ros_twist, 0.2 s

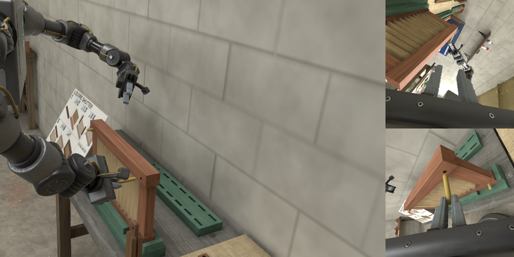R 364 -342 278, 56 66 -50, 17 -68 -71, 8. L 477 125 370, -18 -96 -21, 23 -25 94, 28. Base. Camera 214 -1238 790, 34 87 -35, 94 -33 10

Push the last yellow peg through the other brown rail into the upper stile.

right_twist: {linear: {x: 0.003, y: 0.004, z: -0.004}, angular: {x: -0.01, y: 0.04, z: -0.04}}
right_gripper: {position: 0.000}
left_twist: {linear: {x: 0.000, y: 0.000, z: 0.000}, angular: {x: 0.00, y: 0.00, z: 0.00}}
left_gripper: {position: 0.028}
cmd_vel: {linear: {x: 0.000, y: 0.000}, angular: {z: 0.00}}
